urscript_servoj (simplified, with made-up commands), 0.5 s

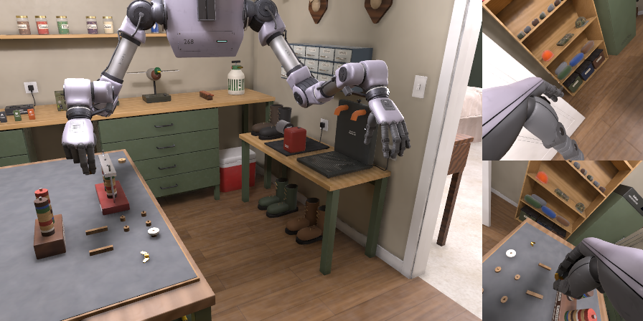R joints 0 30 114 27 -74 7, 479 -382 211, 0 0 -100, 100 9 0, 5, tips 16 34 125, 21 54 125, 5 55 126, -12 43 56, -28 40 51. L joints 24 25 91 25 -78 0, 593 425 254, 0 0 -100, -100 0 0, 96, tips 15 12 123, 26 -105 124, 5 -106 125, -16 -106 122, -40 -102 103. Torso joints 754. Base. Camera 1453 -165 584, -91 20 -36, 21 98 0
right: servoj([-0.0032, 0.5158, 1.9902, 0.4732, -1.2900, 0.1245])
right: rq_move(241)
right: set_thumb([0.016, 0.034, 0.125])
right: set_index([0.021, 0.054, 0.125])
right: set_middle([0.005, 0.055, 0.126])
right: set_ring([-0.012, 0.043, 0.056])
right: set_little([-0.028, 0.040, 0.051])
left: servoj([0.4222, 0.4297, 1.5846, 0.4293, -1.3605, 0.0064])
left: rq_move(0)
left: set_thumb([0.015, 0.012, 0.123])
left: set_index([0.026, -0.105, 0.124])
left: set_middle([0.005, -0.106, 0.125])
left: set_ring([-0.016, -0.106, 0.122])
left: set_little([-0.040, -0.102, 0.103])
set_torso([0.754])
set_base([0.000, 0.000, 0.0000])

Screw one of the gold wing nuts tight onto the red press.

right: servoj([0.0022, 0.5141, 1.9869, 0.4721, -1.2889, 0.1223])
right: rq_move(255)
right: set_thumb([0.016, 0.050, 0.120])
right: set_index([0.021, 0.049, 0.123])
right: set_middle([0.005, 0.045, 0.121])
right: set_little([-0.027, 0.039, 0.051])
left: servoj([0.4274, 0.4275, 1.5801, 0.4276, -1.3581, 0.0048])
set_base([-0.108, 0.008, 0.0021])
